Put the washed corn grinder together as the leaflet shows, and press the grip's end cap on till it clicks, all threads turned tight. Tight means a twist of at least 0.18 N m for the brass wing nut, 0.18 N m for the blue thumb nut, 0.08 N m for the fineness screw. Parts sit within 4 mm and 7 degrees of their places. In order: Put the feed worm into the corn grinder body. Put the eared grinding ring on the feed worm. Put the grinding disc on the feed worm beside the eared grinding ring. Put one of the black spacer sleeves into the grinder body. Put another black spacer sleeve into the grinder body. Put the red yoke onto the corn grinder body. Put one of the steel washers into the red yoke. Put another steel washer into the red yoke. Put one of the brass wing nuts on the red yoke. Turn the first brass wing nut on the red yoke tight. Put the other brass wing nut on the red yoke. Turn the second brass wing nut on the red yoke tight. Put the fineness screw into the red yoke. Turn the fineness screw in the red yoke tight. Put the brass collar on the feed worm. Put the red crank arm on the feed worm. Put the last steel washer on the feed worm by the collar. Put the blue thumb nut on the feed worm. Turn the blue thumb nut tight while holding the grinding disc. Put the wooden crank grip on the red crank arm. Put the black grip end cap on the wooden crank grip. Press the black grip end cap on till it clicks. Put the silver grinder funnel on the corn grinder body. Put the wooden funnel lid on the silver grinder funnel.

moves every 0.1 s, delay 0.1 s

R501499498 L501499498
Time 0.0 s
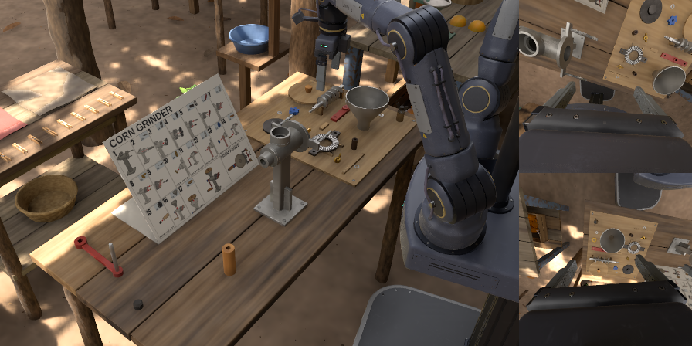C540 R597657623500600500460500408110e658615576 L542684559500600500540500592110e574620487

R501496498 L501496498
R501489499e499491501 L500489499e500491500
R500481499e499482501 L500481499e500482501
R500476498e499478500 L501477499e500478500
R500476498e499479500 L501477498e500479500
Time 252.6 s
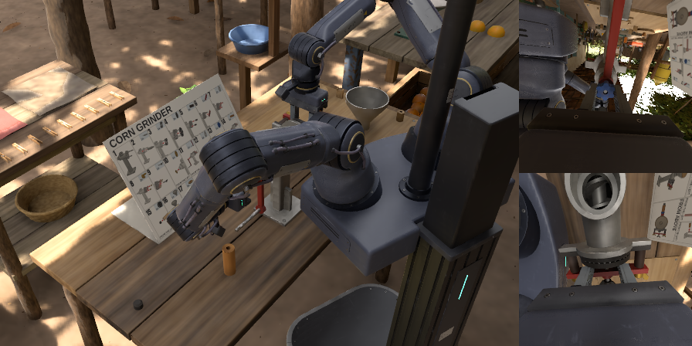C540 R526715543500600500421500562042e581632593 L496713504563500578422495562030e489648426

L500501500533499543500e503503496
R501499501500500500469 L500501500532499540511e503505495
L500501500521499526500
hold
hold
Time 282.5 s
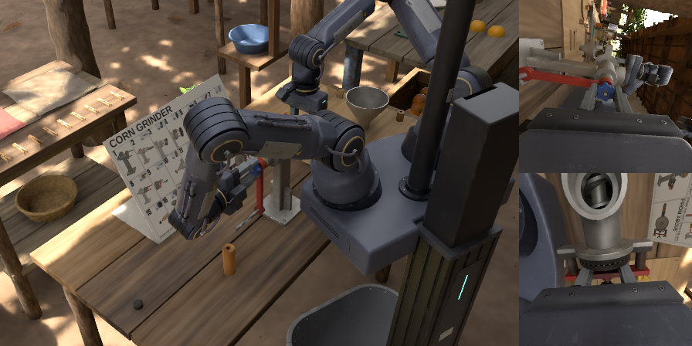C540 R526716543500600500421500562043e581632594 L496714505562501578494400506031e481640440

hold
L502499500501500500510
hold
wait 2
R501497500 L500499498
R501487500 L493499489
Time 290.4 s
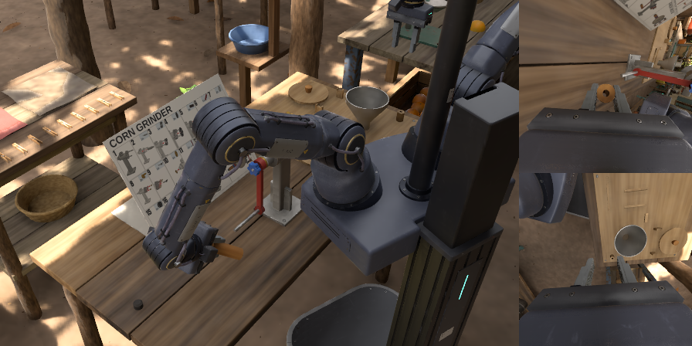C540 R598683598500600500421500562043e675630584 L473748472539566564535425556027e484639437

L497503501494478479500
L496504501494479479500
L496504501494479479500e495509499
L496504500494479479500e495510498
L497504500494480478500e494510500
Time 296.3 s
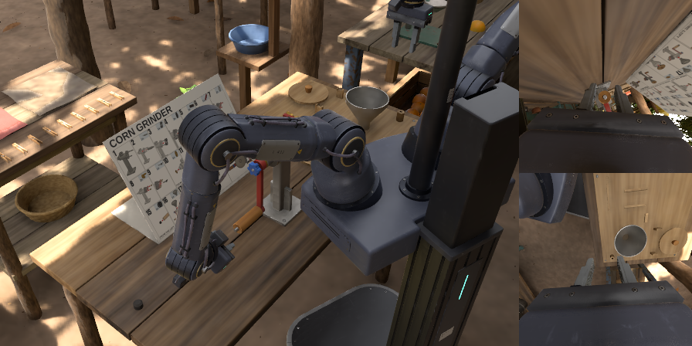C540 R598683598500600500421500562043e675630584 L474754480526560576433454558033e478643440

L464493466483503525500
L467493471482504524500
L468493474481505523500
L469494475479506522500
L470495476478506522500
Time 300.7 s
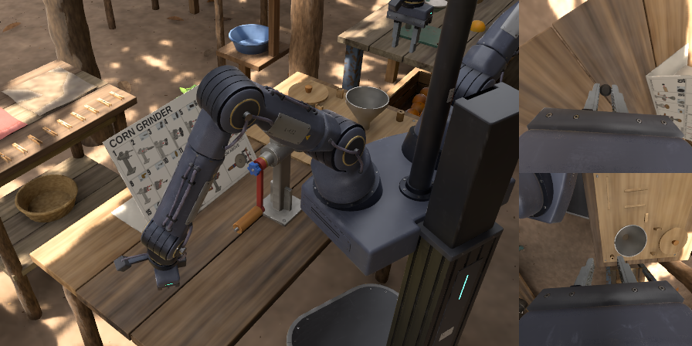C540 R598683598500600500421500562043e675630584 L445751452487592538473460587021e486628445

L531496523519497478500
L532497524519497477500
L532498525519498477500
L533500528518499476500
L533501530516500476500
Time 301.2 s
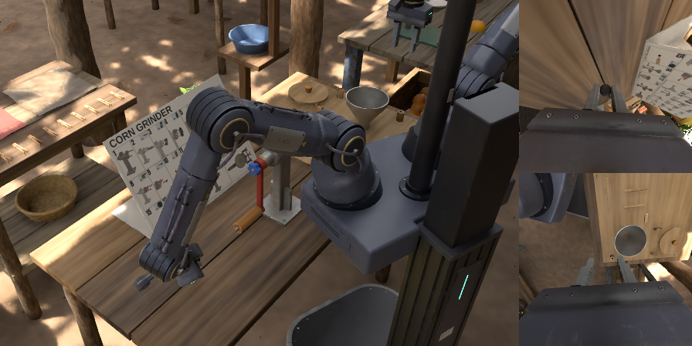C540 R598683598500600500421500562043e675630584 L461749464518571568448448568021e481638441

L533504534514500477500
L531506535512501480500
L526506531509501485500
L517503521505501492500
L509500511
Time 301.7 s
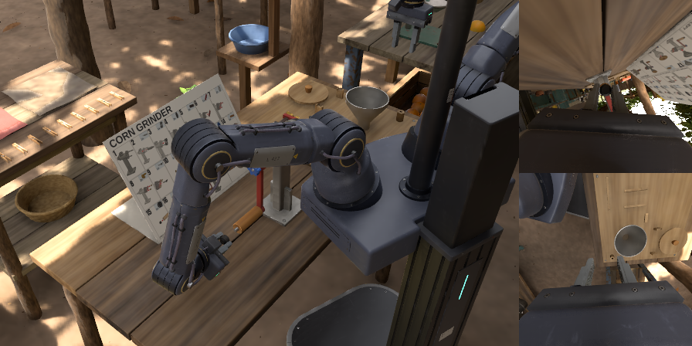C540 R598683598500600500421500562043e675630584 L477752481540541582430457556021e474652440

L503500503500500499500
hold
hold
L501499501
L502499503
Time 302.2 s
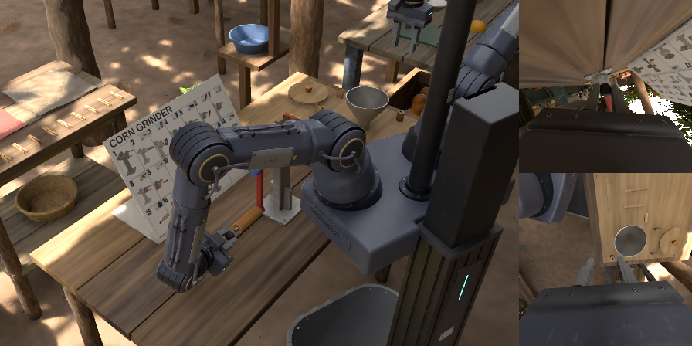C540 R598683598500600500421500562043e675630584 L479752484542539582428458556021e473653441

L504499504
L505499505
L505499506e502498498
L505499506
L505499505
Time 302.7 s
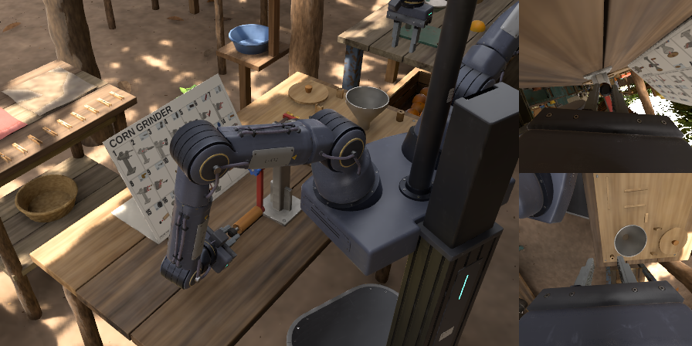C540 R598683598500600500421500562043e675630584 L481752487542539582429458556021e473653441

L505499505
hold
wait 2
L502500501500500500510
L501500501500500500507
hold
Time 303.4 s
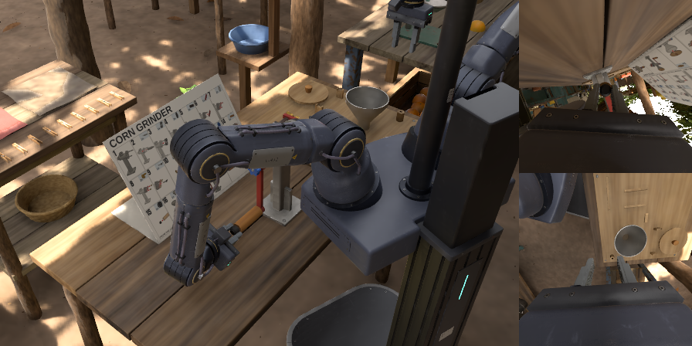C540 R598683598500600500421500562043e675630584 L482752488541539582428458556021e473652441

hold
L501500499
L497501495
L493502492
L492503491
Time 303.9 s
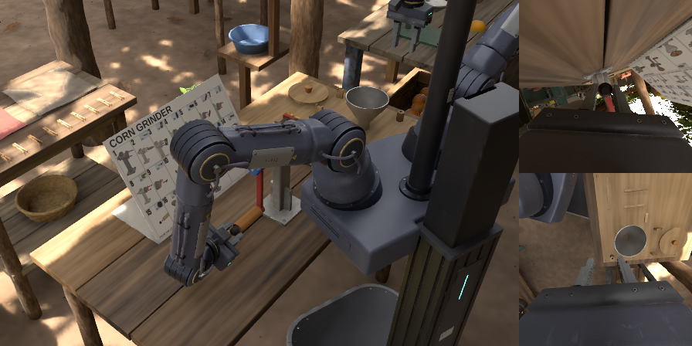C540 R598683598500600500421500562043e675630584 L482752488541539582429458556028e473653441

L493503492
L496501495
hold
hold
L501500500500500501472
hold
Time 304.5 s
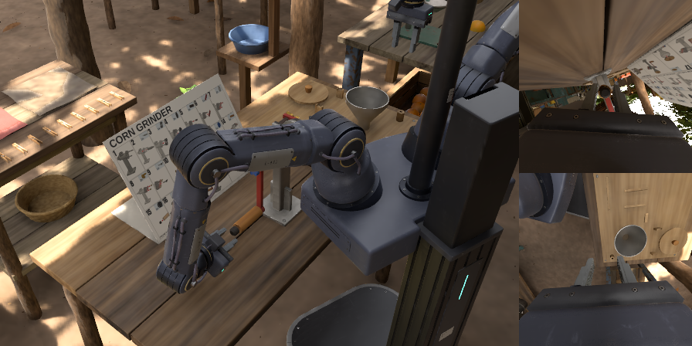C540 R598683598500600500421500562043e675630584 L479753485541539582429458556028e473654440

L500499500500500500500
hold
hold
hold
hold
hold
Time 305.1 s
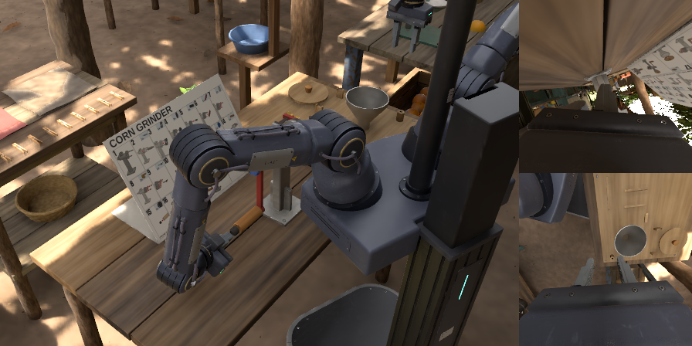C540 R598683598500600500421500562043e675630584 L479753485541539582429458556000e473654440

L501500500
L503500503
L506500506
L507500508
L508500509
L509501510
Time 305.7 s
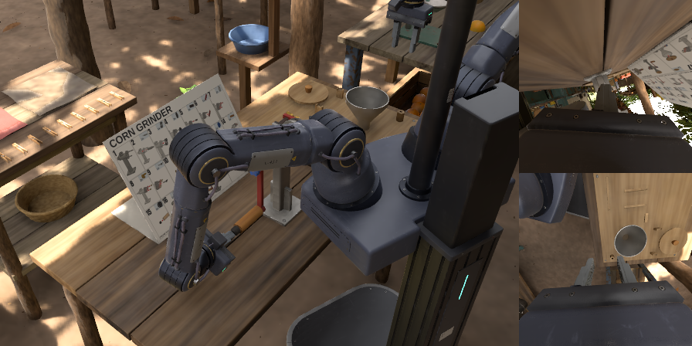C540 R598683598500600500421500562043e675630584 L480753486541539582429458556000e473654440

L510500512
L510499512
hold
hold
L506498507
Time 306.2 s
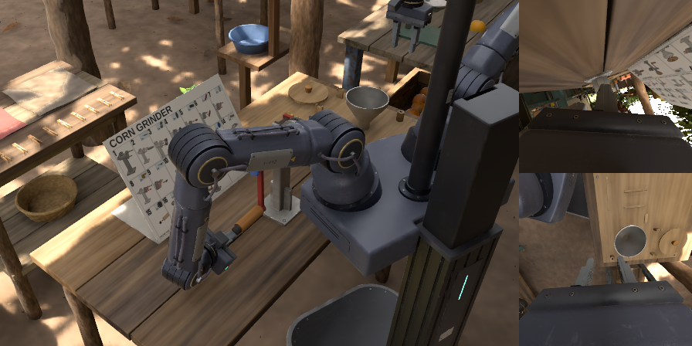C540 R598683598500600500421500562043e675630584 L480754487540541582429458556000e473653440

L503497503
L501498500
L499498498501501499528
L499499498
hold
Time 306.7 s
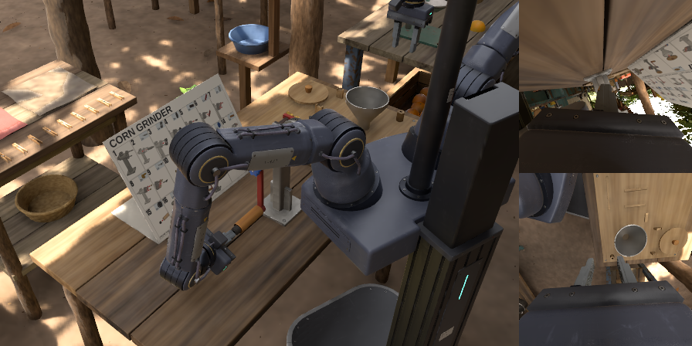C540 R598683598500600500421500562043e675630584 L480753486541539582429458556000e473654441

hold
hold
L501499500
L501499500
L504497502
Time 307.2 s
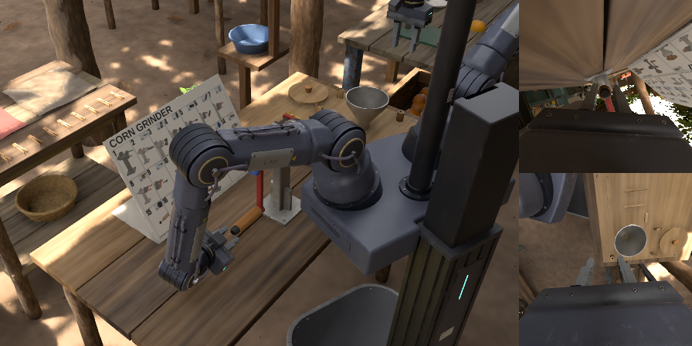C540 R598683598500600500421500562043e675630584 L480753486542539582429458556028e473654441

L507496505
L507496506
L507496506
hold
L502499501
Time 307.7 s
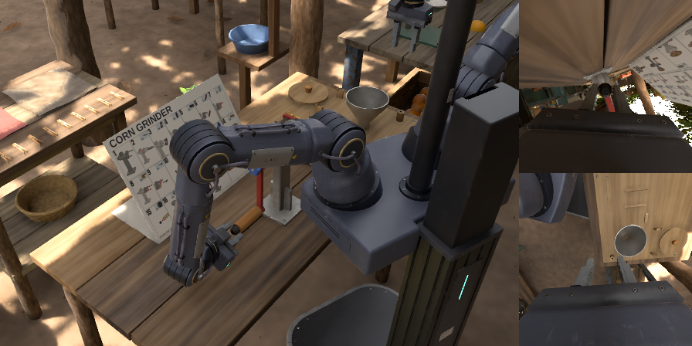C540 R598683598500600500421500562043e675630584 L483752489542539582429458556028e473652441

hold
L501499500500500500472
hold
hold
hold
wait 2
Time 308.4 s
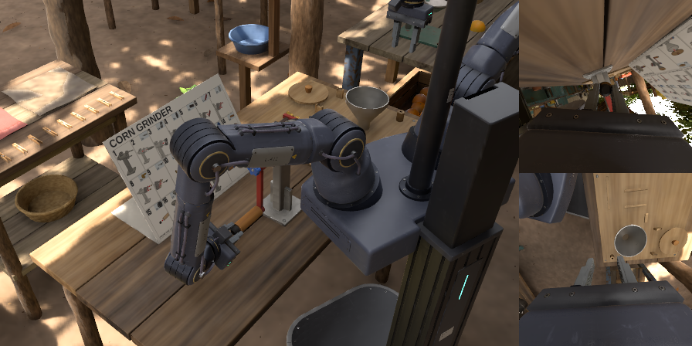C540 R598683598500600500421500562043e675630584 L483751489542539582429458556021e473652441

L500500499
L499500497
L498500497
hold
hold
L499500497500500501510
L499500497500500501507
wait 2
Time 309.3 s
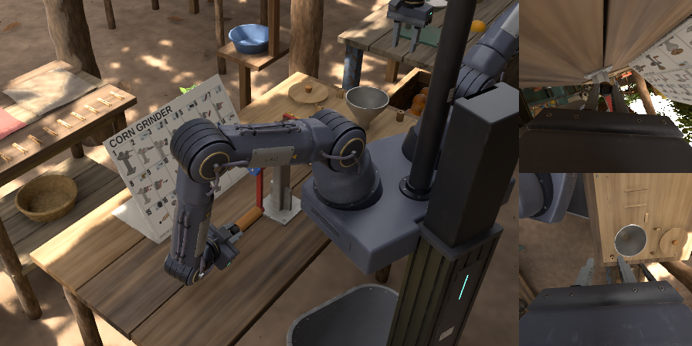C540 R598683599500600500421500562043e675630584 L483751489542539582429457556021e473652441

hold
hold
L498499496
L491499488
L487498483
